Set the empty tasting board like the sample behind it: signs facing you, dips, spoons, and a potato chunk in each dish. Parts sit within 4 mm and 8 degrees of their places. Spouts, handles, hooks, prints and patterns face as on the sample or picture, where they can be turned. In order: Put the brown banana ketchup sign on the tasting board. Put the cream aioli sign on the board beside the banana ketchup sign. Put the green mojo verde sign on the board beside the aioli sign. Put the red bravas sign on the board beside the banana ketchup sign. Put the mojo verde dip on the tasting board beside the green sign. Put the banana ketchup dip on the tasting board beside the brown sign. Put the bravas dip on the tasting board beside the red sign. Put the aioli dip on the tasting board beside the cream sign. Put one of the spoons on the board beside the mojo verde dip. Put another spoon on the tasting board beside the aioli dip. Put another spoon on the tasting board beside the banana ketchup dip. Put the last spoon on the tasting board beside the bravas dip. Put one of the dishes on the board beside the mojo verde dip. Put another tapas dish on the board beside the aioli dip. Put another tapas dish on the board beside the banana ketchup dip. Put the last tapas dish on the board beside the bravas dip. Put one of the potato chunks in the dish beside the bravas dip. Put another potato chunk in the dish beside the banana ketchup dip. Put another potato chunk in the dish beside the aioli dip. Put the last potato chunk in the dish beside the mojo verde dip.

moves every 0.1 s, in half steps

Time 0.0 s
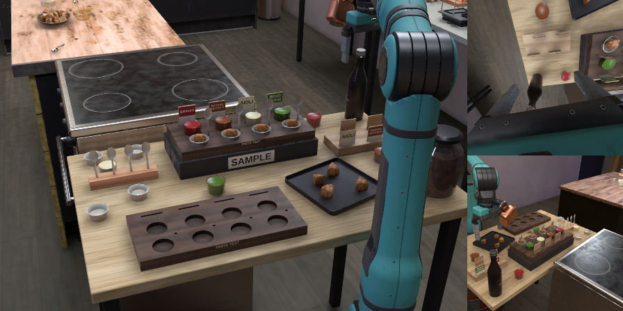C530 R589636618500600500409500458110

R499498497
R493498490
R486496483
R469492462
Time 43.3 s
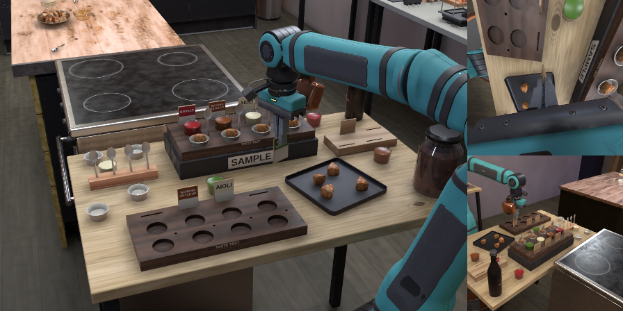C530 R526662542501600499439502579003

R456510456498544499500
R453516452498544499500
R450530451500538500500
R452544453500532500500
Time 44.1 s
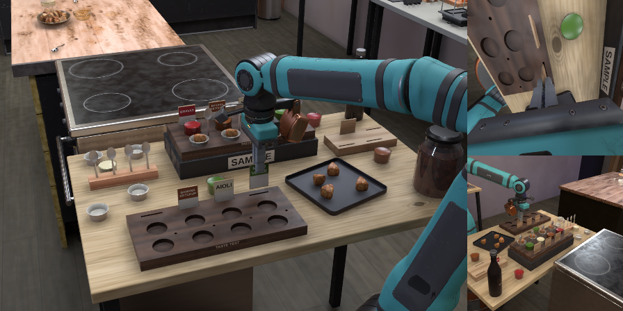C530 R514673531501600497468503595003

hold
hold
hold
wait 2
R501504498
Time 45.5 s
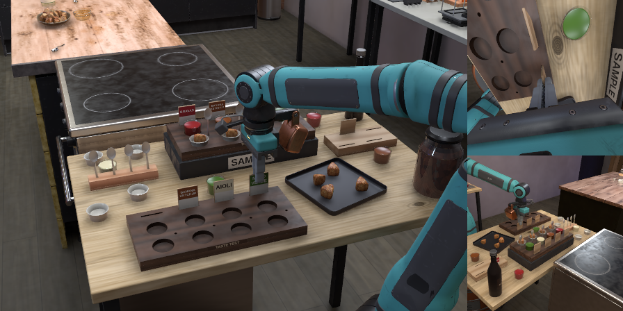C530 R514680531501600497468503595003

hold
R500502500
R500496500
R500486500
R500476500
R500472500
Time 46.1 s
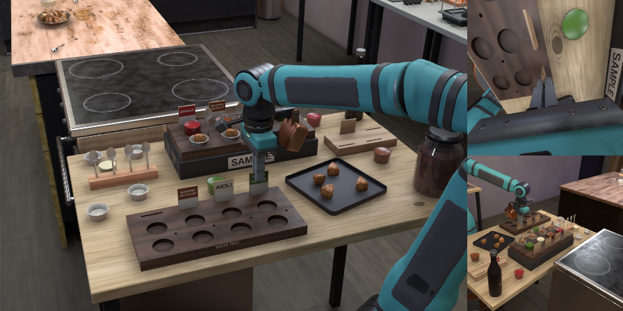C530 R514678531502600497468503595003

R501476498
R501484498
hold
hold
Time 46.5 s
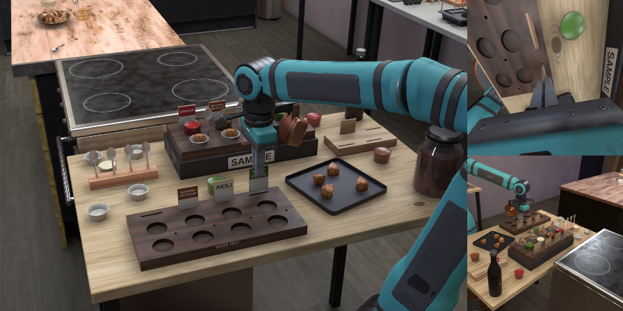C530 R514675531501600498468503595003

hold
R501504496
R501510496501500503500
R501516496
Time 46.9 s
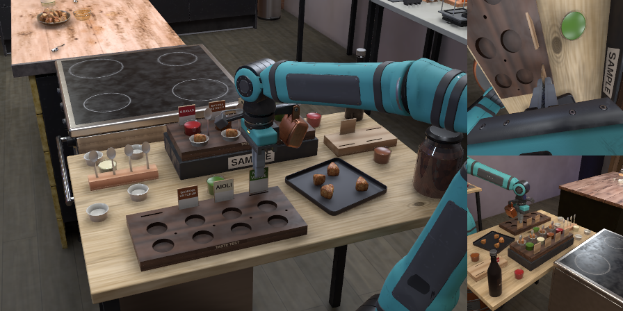C530 R514676531501600498468502595003

R501520498
R500520500
R499516502
R502510501
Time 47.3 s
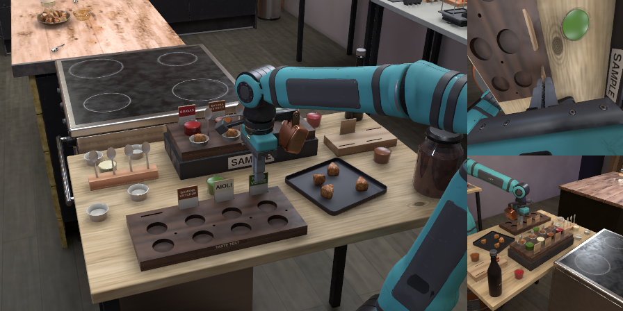C530 R514680531501600497468503595003

R502504501
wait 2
R500502500
R500500500500500500523
hold
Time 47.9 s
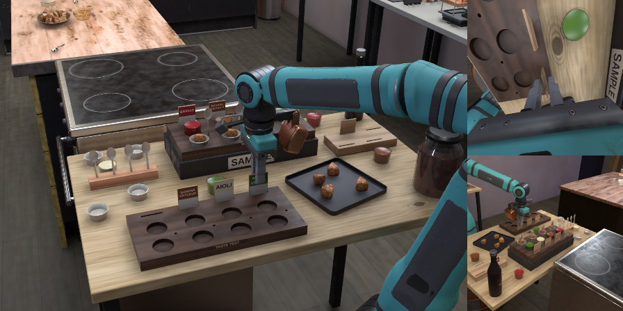C530 R514680531501600497468503595025

hold
hold
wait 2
R503484499
R503470499
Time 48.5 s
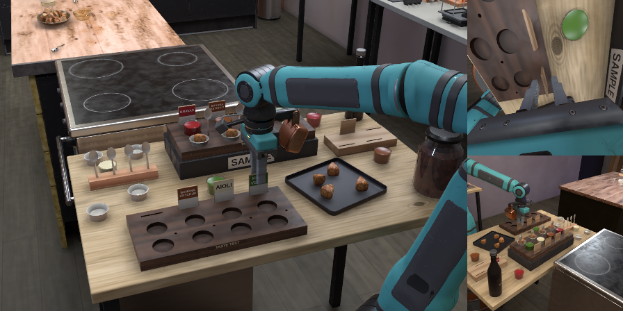C530 R514679531501600497468503595026

R506446502
R511430510
R529426533
R550436557502500501497
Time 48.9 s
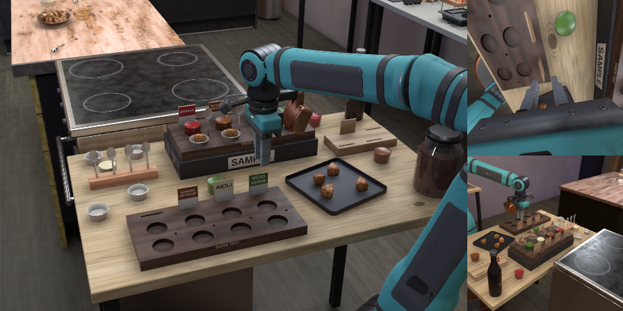C530 R517667535500600497467503595024

R571454577
R581470589
R588484596
R589494598
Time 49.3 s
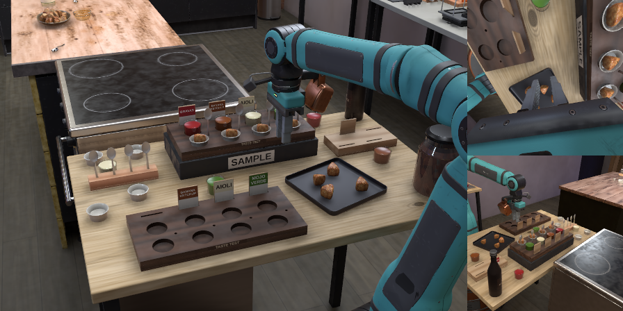C530 R531662551500600498467502595023

R589498598503498499500
R590500596
R589500597
R589500597
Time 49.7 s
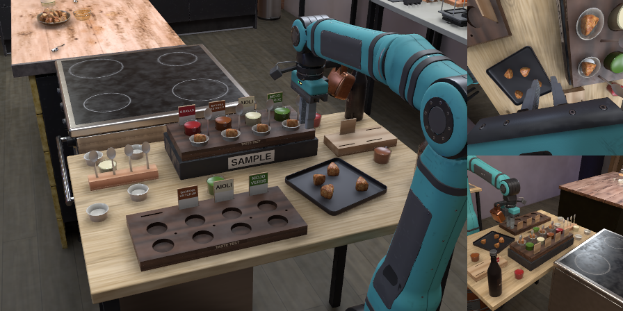C530 R547662569499600498466502594023

R588500599
R588502599503500499500
R590504600
R589506597
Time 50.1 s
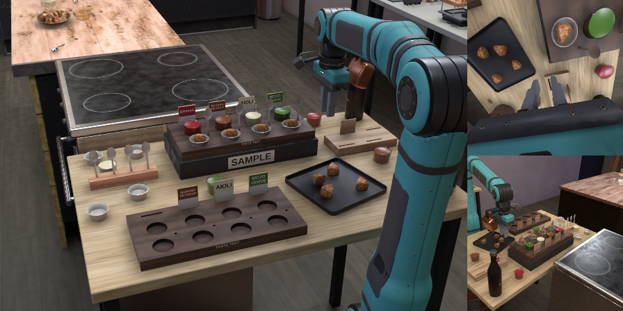C530 R563662587499600499466501594023

R588512597503500499500
R585522594
R574538584
R561552566
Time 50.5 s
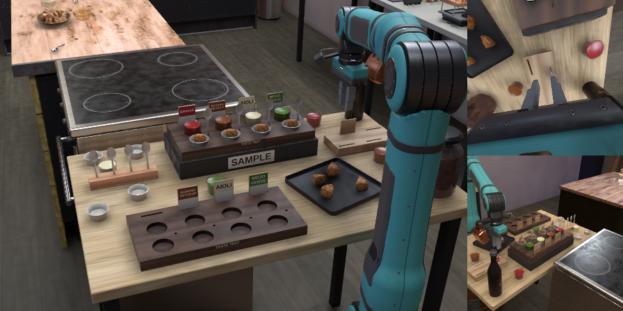C530 R578667604499600499466501594023

R536552541
R519542519
R505524504
hold
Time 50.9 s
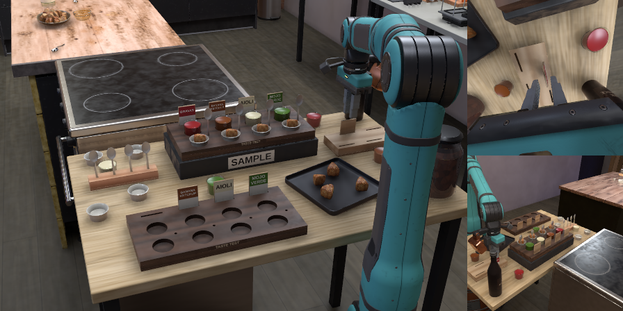C530 R581674608500600499466501594023

R499500497
hold
hold
R498502499
R496506499500502500500
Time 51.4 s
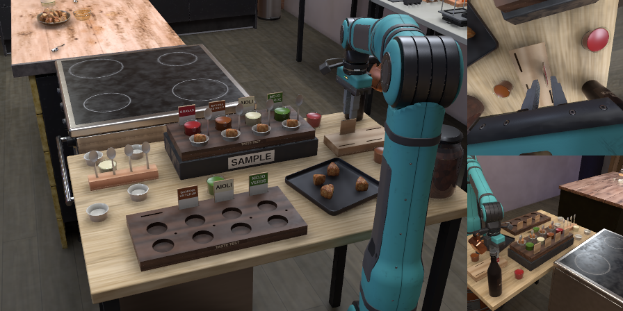C530 R581675608500600500466500594023

R496510499500504500500
R497514497
R499524497
R499530497
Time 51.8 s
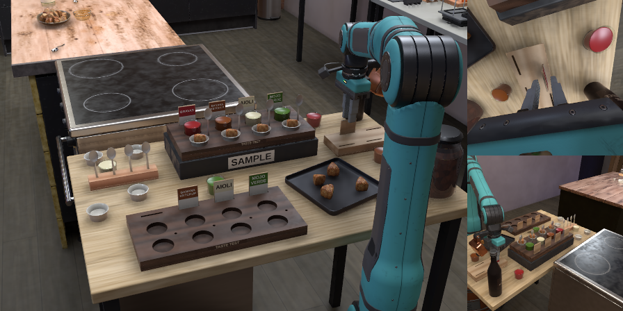C530 R581679608500600499468501595023

R499528497
R499520497503500499497
R499512497
R499506497
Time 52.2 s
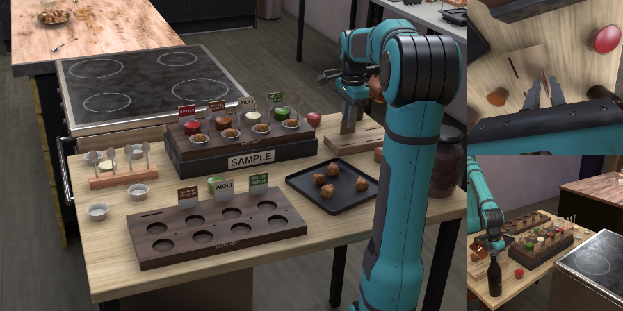C530 R581683608500600500468500595020

R501502498500500500497
hold
R501498498500500500497
hold
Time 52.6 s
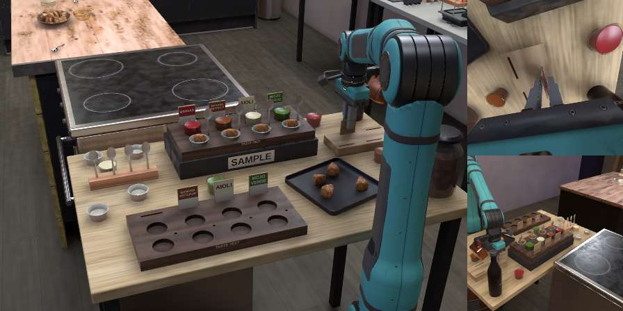C530 R581683608500600500468500595014

R499496497500500500497
hold
R499498497500500500497
hold
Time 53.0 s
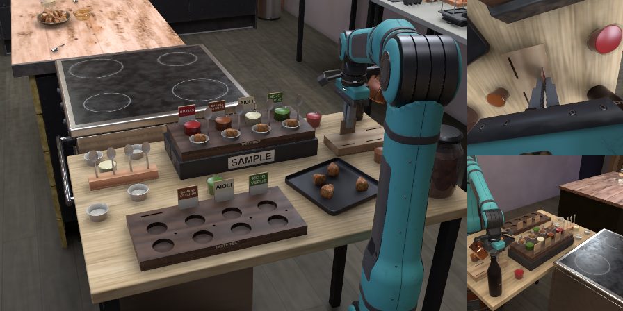C530 R581683608500600500468500595006

R499498497500500500497
hold
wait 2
R501486498
R501472498500500500507
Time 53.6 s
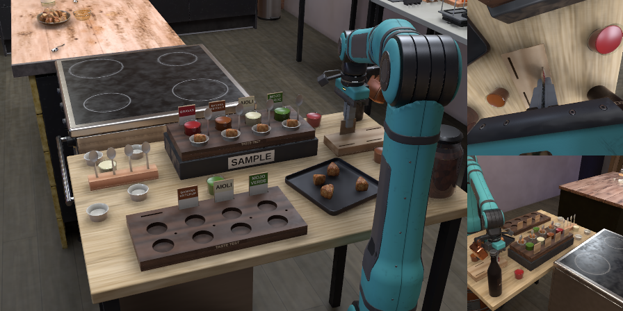C530 R581683608500600500468500595002

R501454498
R497444497
R490430492500498500500
R480424483500496500500
